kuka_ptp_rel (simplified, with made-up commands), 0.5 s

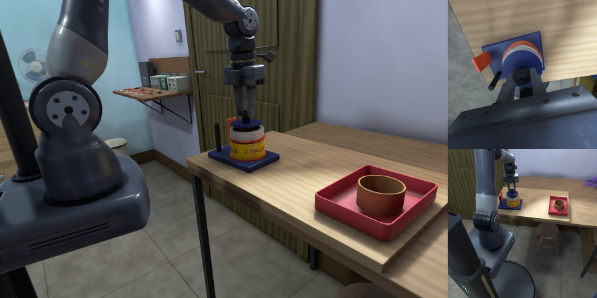R joints -8 29 92 0 59 170, 478 58 967, 0 0 -100, 31 -95 0, 31. Torso joints 500. Base. Camera 118 -603 1134, 37 86 -34, 90 -42 -8

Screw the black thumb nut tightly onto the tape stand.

PTP_REL {A1 0.02, A2 0.00, A3 -0.04, A4 0.00, A5 0.04, A6 0.27}
GRIP(42.7)
